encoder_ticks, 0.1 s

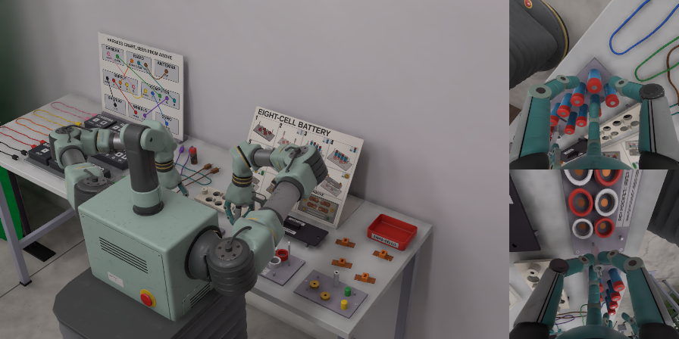R joints 99 -2 -113 82 -92 78 86, 453 98 81, -11 6 -99, -86 50 12, 8, tips 0 -7 146, 12 7 146, -13 7 146. L joints 79 67 -85 124 -131 107 98, 391 327 88, 0 0 -100, 25 97 0, 51, tips 0 33 147, 29 -17 147, -29 -17 147. Torso joints 343. Base. Camera -717 -860 1263, 67 51 -55, 59 -81 -3
3173,2020,768,2984,996,2938,3023,8,0,-7,146,12,7,146,-13,7,146,2952,2807,1081,3455,562,3269,3162,51,0,33,147,29,-17,147,-29,-17,147,343,0,0,2048

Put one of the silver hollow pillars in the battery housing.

3145,2015,754,2975,980,2916,3034,0,0,-4,144,-2,4,140,3,3,138,2952,2807,1081,3455,562,3269,3163,51,0,34,147,30,-17,146,-29,-17,146,343,0,0,2048
